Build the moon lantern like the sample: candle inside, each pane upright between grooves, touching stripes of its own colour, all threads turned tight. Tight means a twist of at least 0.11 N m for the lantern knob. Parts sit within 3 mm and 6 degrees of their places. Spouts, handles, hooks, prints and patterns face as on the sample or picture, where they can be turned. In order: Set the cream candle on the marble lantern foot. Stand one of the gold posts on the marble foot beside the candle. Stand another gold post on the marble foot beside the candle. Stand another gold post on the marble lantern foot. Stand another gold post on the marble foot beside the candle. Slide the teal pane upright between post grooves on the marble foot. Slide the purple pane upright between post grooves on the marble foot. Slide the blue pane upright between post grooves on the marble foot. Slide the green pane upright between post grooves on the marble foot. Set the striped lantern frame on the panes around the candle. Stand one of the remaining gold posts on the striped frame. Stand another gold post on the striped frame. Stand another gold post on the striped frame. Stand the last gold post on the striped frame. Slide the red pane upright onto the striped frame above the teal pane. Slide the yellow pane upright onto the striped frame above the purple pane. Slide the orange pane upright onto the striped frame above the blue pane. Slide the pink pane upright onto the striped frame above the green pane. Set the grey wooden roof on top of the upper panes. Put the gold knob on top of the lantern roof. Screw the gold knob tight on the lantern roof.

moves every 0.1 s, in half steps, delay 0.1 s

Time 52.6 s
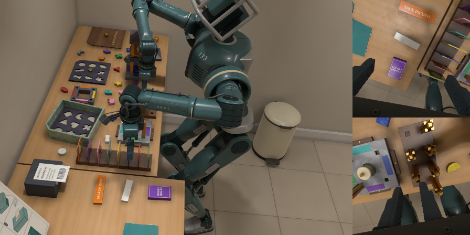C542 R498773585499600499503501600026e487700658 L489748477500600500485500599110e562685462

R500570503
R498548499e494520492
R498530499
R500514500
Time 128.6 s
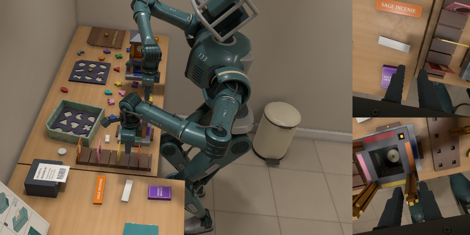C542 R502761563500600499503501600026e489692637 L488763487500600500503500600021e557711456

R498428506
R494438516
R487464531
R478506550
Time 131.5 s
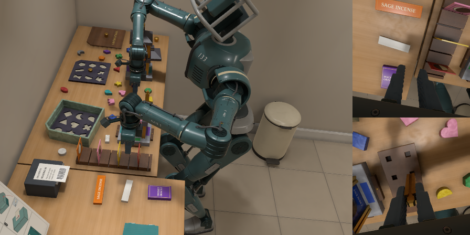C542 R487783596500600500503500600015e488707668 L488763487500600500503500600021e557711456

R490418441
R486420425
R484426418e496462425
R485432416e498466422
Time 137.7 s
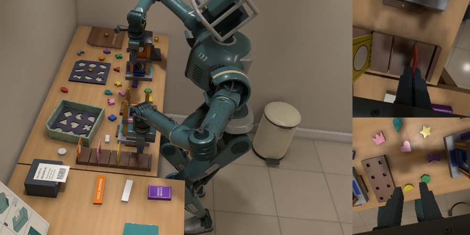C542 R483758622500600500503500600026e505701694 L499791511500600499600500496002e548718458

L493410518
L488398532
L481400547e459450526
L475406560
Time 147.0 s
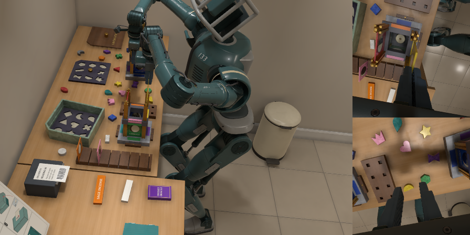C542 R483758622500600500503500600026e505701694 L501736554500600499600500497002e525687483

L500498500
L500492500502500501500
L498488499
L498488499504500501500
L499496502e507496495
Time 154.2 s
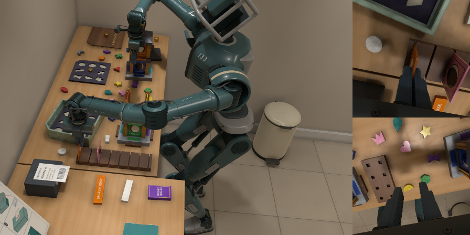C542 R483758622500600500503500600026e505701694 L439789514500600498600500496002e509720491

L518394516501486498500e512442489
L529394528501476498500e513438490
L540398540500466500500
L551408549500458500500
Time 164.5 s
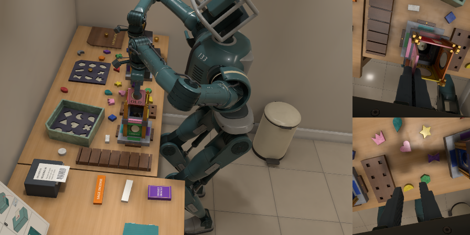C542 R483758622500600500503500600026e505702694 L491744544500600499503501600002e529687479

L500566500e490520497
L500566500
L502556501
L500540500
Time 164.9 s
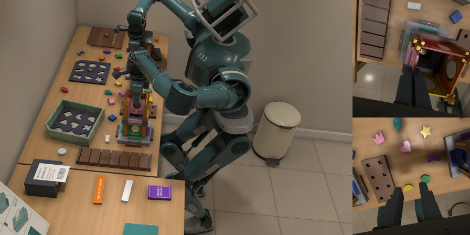C542 R483758622500600500503500600026e505702694 L491756544500600499503501600002e527691479

L500526500
L500512500
hold
L500504500
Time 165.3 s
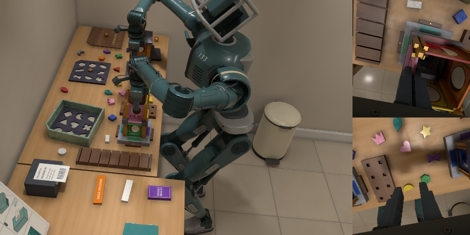C542 R483758622500600500503500600026e505701694 L491762544499600499503501600002e526694478

hold
L500500500
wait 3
R500500500500500500522 L500500500500500500519
hold
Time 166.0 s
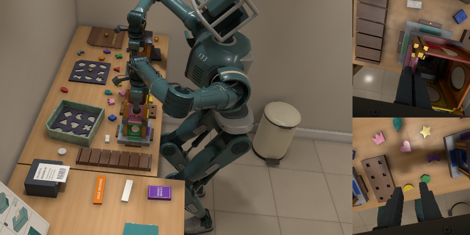C542 R483758622500600500503500600026e505702694 L491762544499600499503501600002e526694478

hold
hold
R500498500
R500486500 L500490500
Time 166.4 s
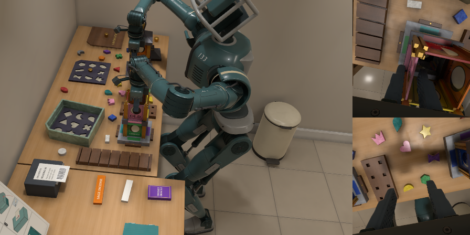C542 R483758622500600500503500600048e505702694 L491762544499600499503501600021e526694478

R499470502 L500476500
R494446513500498500500 L499456492
R487428528 L500444482
R474434554500498500500 L499458452
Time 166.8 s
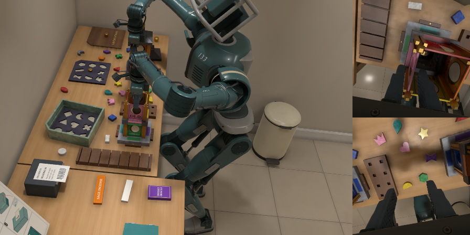C542 R482750624500600500502500600048e506700694 L491756543499600499503501600021e527692478

R462458581500496500500 L495486420e552512452
R455484598 L495506393e564526441
R451500606500496500500 L494512381e569536441
R453508610500496500500 L493516376500500500500e570542446
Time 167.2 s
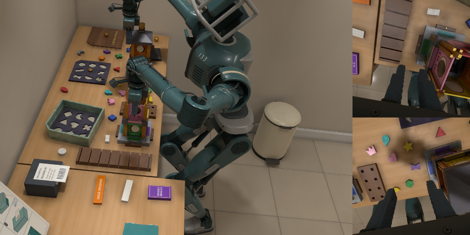C542 R474742642500600500500500600048e514701702 L490753524499600500503500600021e538694469

R457510611500496500500 L493516376e566538457
R470510614502496501500 L494516379e561532466
R488510616502496501500 L494514384
R512510615499496502500 L496512410
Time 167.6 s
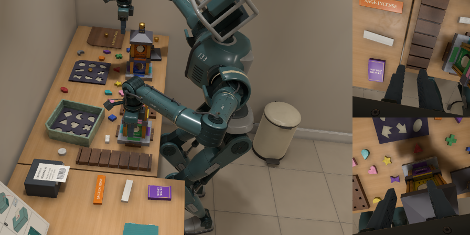C542 R466744666500600500497500600048e523707710 L489756498500600500503500600021e552702459

R533510612500494500500 L498508441
R552510605502494501500 L499504470
R567510594502496501500 L498500490
R579514586500496500500 L498500499500500500500
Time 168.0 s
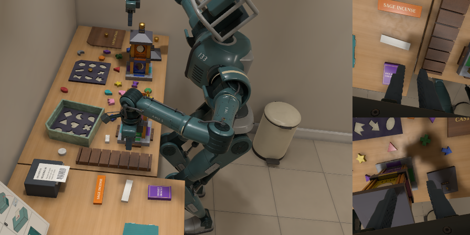C542 R474746690500600500493500600048e538715717 L489758486500600500503500600021e558706456

R583520582500496500500
R581538575500496500500e594558507
R575558567e592546500
R559580554500498500500e589518495
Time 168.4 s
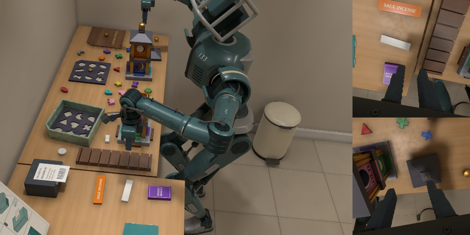C542 R492752707499600499491501600048e558726721 L489758486500600500503500600021e558706456

R546594542e583498492
R529604528e557500491
R515604516
R506584505
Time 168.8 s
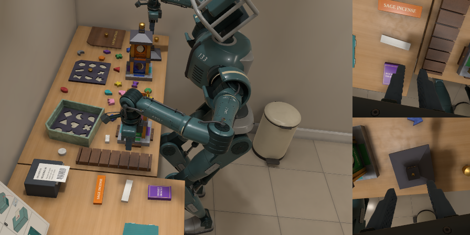C542 R501773715499600500490500599048e575729719 L489757486500600500503500600021e558707456

R503556503
R500528500 L500500500
hold
hold
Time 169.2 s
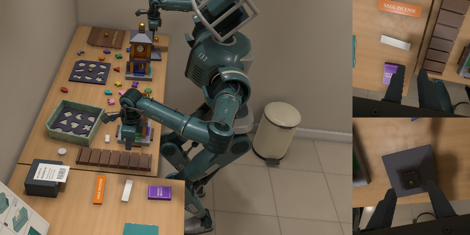C542 R501784716499600500490500599048e577728719 L489758486500600500503500600021e558706456

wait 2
R503514500500498500500
R506532500
R506550500e501506498
R504558501
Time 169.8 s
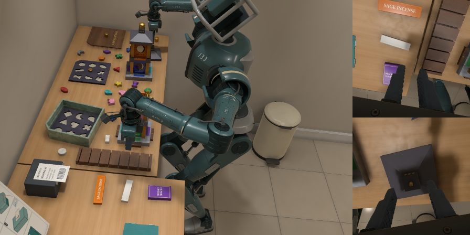C542 R502787716499600500489500599048e577728719 L489758486500600500503500600021e558706456

R502550501
R501536498
R500518500
hold
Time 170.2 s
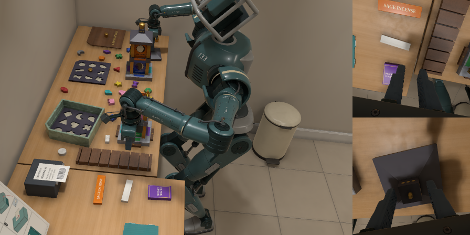C542 R503797716499600500489500599048e577728719 L489758486500600500503500600021e558706456

hold
hold
R500500500500500500460
R500500500500500500460
R500500500500500500460
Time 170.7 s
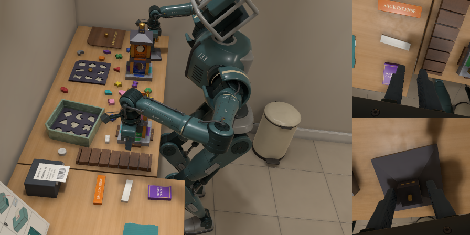C542 R503798716499600500489500599044e577728719 L489758486500600500503500600021e558706456

R500500500500500500464
R500500500
hold
R500492500
R500478500
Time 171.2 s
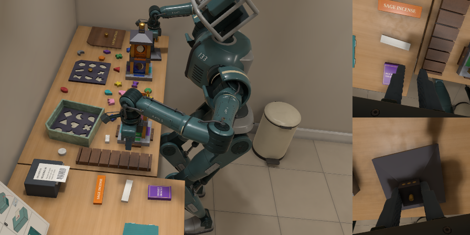C542 R502798716499600500489500599029e577728719 L489758486500600500503500600021e558706456

R494456498
R482430493e487502502
R458418485e462502507
R429422476500502500500
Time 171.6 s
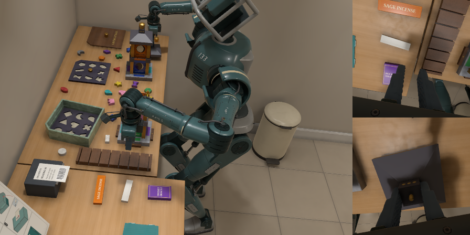C542 R501789715499600500489500599029e576728719 L489758486500600500503500600021e558706456

R408432469
R397444464501502498500
R392452463
R392454463500502500500
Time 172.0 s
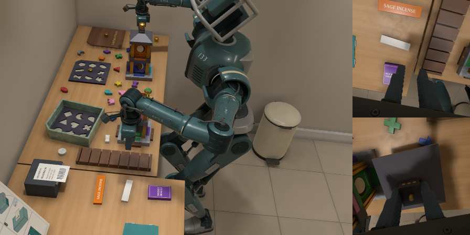C542 R483774709500600500490500600029e557724721 L489757486500600500503500600021e558706456

R391452462
R392452463502502501500
R393452459502502501500e396464455
R397452454e401460447
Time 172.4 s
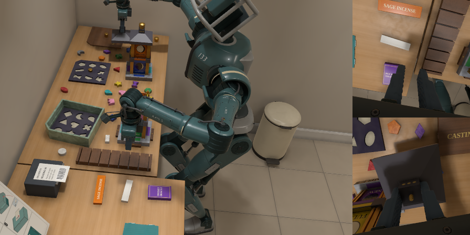C542 R459764701500600500492500600029e532717716 L489757486500600500503500600021e558706456

R406450441500502503500
R420452424502504501500
R446454406
R476460393500502500500
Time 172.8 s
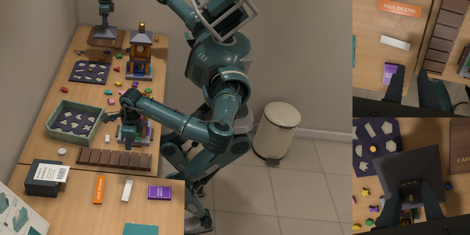C542 R439754688500600500494500600029e512710703 L489758486500600500503500600021e558706456

R505468386
R527476386500502500500
R544482387500504500500e490484487
R551484388e493482486
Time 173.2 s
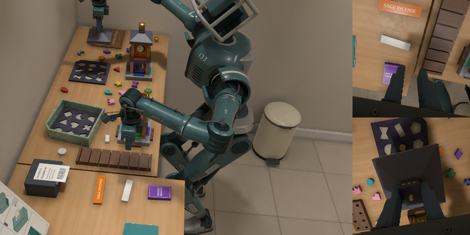C542 R438748664500600500495500600029e505706696 L489758486500600500503500600021e558706456

R554486391e489484482
R555488389498502499500e482484474
R554488391e477480465
R554486391500502500500
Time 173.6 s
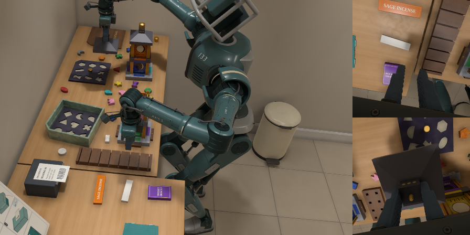C542 R449745640500600500497500600029e503702692 L489757486500600500503500600021e558706456

R554486391500502500500
R555486389500502500500
R554486391
R553486390500502500500
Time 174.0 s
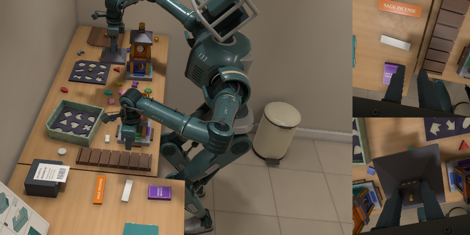C542 R461742616499600500499500600029e497698681 L489758486500600500503500600021e558706456

R553488390
R553486390500502500500e481470415
R554486391498504499500e486470409
R554486391
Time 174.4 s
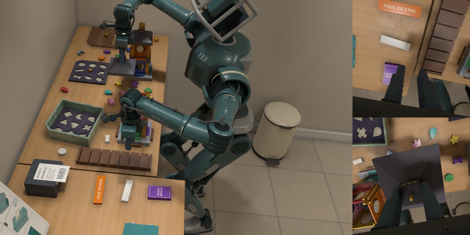C542 R473739592499600500500500600029e491692664 L489757486500600500503500600021e558706456

R551486391500502500500
R553486390
R550490398
R542496415500502500500
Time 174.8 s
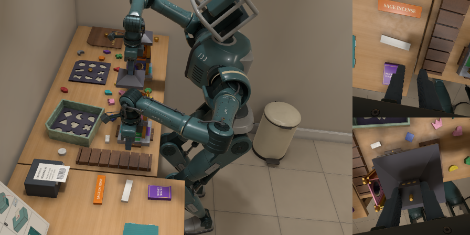C542 R484736568500600500502500600029e491688643 L489758486500600500503500600021e558706456

R527508441
R513522469
R505524491497500500500
hold
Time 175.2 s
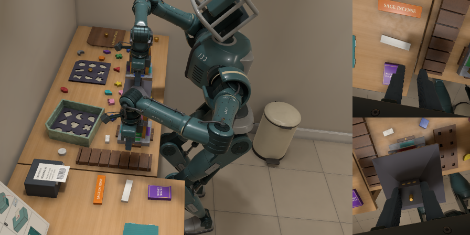C542 R491738554500600500503500600029e492687629 L489758486500600500503500600021e558706456

hold
hold
hold
R498508499
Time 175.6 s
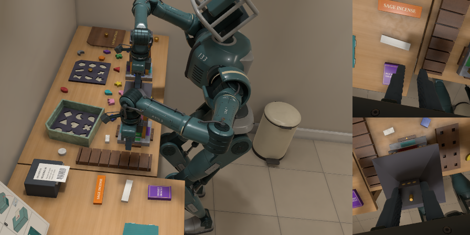C542 R491740554500600499503501600029e492688630 L489758486500600500503500600021e558706456

R500516497500500503500
R501520498
R501520498
R500520500
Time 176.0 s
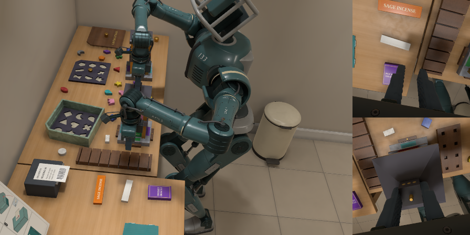C542 R491743554499600499503501600029e491689629 L489758486500600500503500600021e558706456

R500518500
R500510500
hold
hold
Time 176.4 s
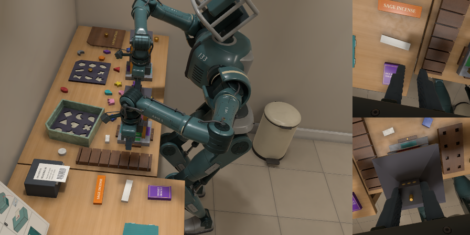C542 R491745554499600499503501600029e491690630 L489757487500600500503500600021e558706456

R500500500500500500500
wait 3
R498500499500500500512
hold
hold
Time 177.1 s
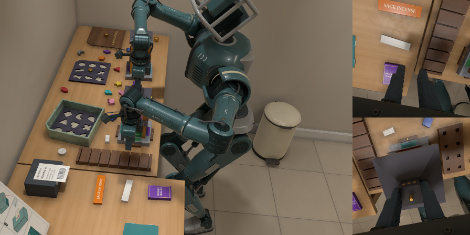C542 R491745554499600498503502600034e491690630 L489757486500600500503500600021e558706456

hold
hold
R502490501
R502478501
R498460506
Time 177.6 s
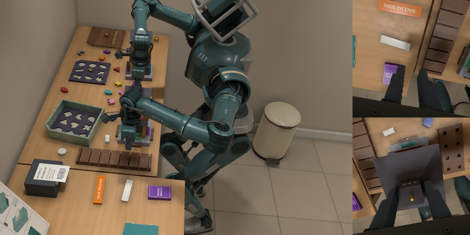C542 R491745554499600499503501600041e491690630 L489758486500600500503500600021e558706456

R493446515503498500500
R478460541502490501500
R464488569500484500500
R452510593498482499500
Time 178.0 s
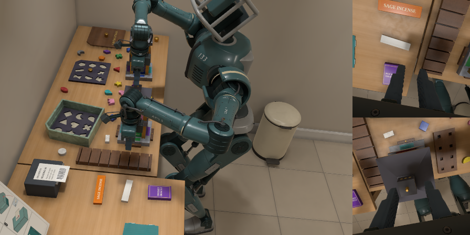C542 R489736558498600499500501600041e492687633 L489758486500600500503500600021e558706456

R445520603501478498500
R442524608503476500500
R442524608500476500500
R443524609500478500500
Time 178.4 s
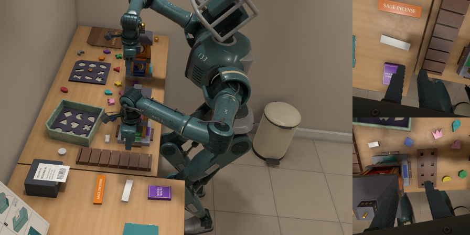C542 R478739579499600499484501599041e489692654 L489758486500600500503500600021e558706456

R443524609500478500500
R443524609502476501500
R444522608503476500500e526524575
R446522609500476500500e529522570
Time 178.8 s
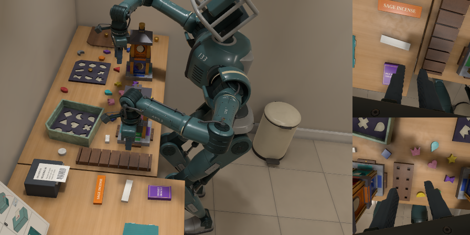C542 R465745603499600499467501595041e492699674 L489758486500600500503500600021e558706456

R450524610500476500500
R458526614502476501500
R465526618502474501500
R475526618500472500500
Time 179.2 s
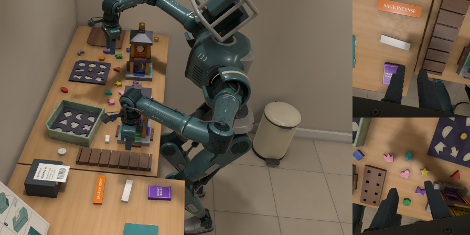C542 R454750627499600499451500587041e499705688 L489758486500600500503500600021e558706456

R484526620500472500500
R494526621502474501500
R503528619502474501500e555518553
R513528620500472500500e562514551
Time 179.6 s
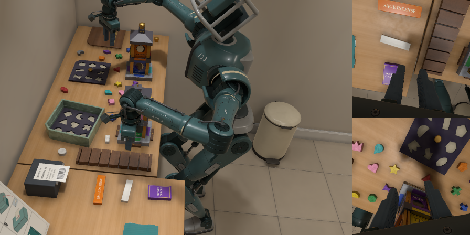C542 R451756653499600499435500576041e509711701 L489758486500600500503500600021e558706456

R522528619500472500500
R532526617502472501500
R541526615502472501500
R551526610500474500500
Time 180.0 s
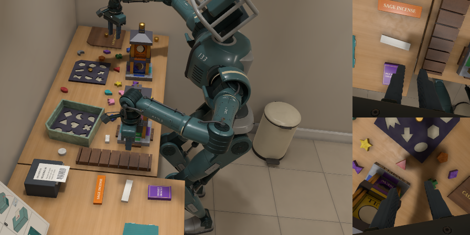C542 R455762679499600499421499561041e524715712 L489758486500600500503500600021e558707456

R556526606500476500500
R563526602500476500500
R570524600501476498500
R573524599501476498500
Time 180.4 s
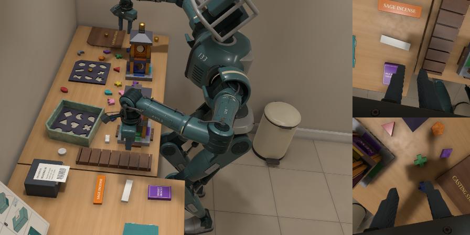C542 R467767703499600499411499545041e542720719 L489758486500600500503500600021e558706456

R574524598502476501500
R573524597502476501500
R573524597500476500500e567520499
R573524597500476500500
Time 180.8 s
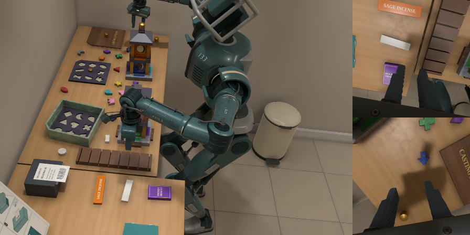C542 R484772724499600499404499529041e559723721 L489757486500600500503500600021e558706456

R573524597500476500500
R573526597500478500500
R568528590502478501500
R552544568503484500500e521506497
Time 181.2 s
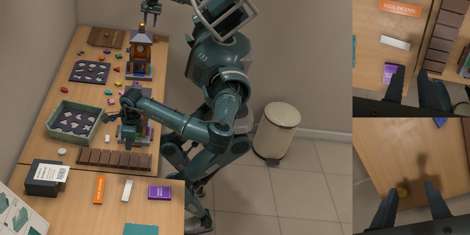C542 R499777745499600499401499512041e571726720 L489758486500600500503500600021e558706456

R532562543501490498500e511508496
R513562522e497508500
R505550507500498500500
R500528500
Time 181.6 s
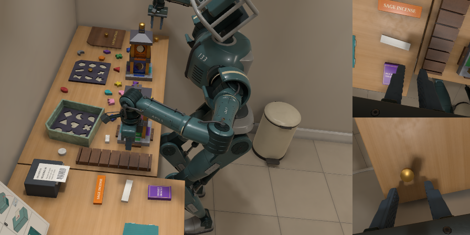C542 R508789756500600499400500504041e573727720 L489758486500600500503500600021e558707456

hold
hold
R504514495502500501503e503490500 Le500488500
R507532492e507492498
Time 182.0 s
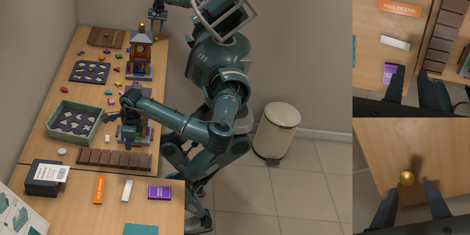C542 R508792756499600499400499503041e573727720 L489757486500600500503500600021e558707456

R508550494500500500500
R505560497
R501550498
R500534500
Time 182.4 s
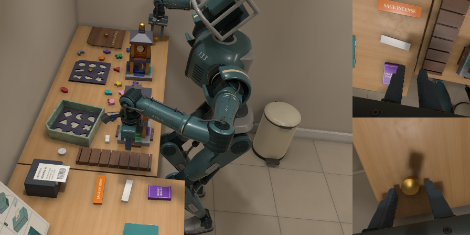C542 R509802755499600500400499503044e573726720 L489758486500600500503500600021e558705456

R501518498
hold
hold
hold
